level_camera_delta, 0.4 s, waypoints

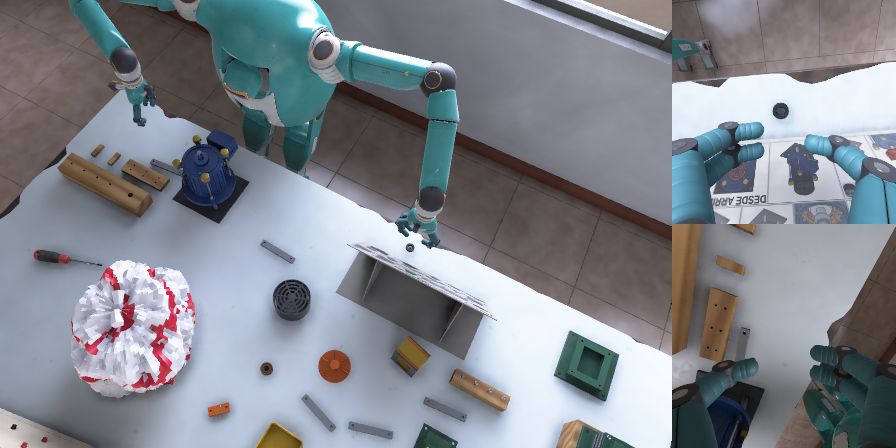R -553 1381 1103, 0 100 1, 8 -1 100, 50, tips 0 -34 131, 12 33 132, -12 33 132. L 296 1444 706, -1 100 -1, 80 0 -60, 39, tips 0 29 130, 12 -27 131, -12 -27 131. Base. Camera 1529, 3 89 46, 100 -4 0

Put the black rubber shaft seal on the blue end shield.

R500500500500500500501t500499501i500500500m500500500 L496550507499499500501t500500500i500500500m500500500 B500500500
